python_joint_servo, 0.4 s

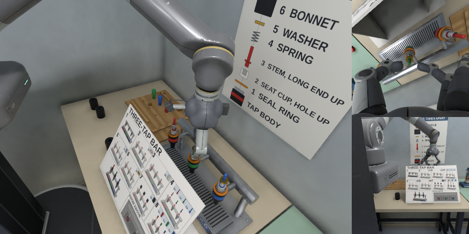R joints -11 54 -46 82 -117 -73 82, 668 -186 237, 0 2 -100, 27 96 2, 32, tips 0 -29 157, 30 124 157, 0 27 160, -30 124 157. Torso joints 886. Camera 473 -584 703, 22 73 -65, 97 -24 6
arm.servo_j([-0.194, 0.942, -0.799, 1.439, -2.051, -1.271, 1.435])
arm.gripper.move(0.032)
arm.move_thumb(0.000, -0.029, 0.157)
arm.move_index(0.030, 0.124, 0.157)
arm.move_middle(0.000, 0.027, 0.160)
arm.move_ring(-0.030, 0.124, 0.157)
torso.move(0.886)

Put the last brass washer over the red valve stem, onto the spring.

arm.servo_j([-0.303, 0.834, -0.798, 1.512, -2.131, -1.274, 1.365])
arm.move_middle(0.000, 0.026, 0.160)
